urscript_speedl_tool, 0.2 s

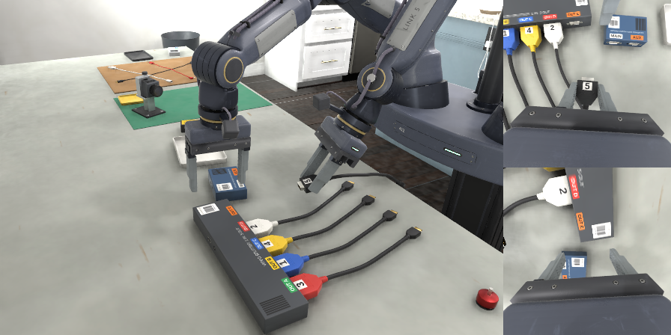R -59 423 699, -3 100 -1, -93 -3 -37, 86. L 125 436 724, -51 85 -12, -22 1 98, 39. Camera 488, 1 49 87, 100 -1 0

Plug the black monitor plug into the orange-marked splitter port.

speedl(in_tool([0.139, 0.076, 0.007, -0.03, 0.00, -0.23]), a=5) # right
rq_move(57) # right
speedl(in_tool([-0.091, -0.101, -0.055, -0.09, -0.20, 0.13]), a=5) # left
rq_move(197) # left
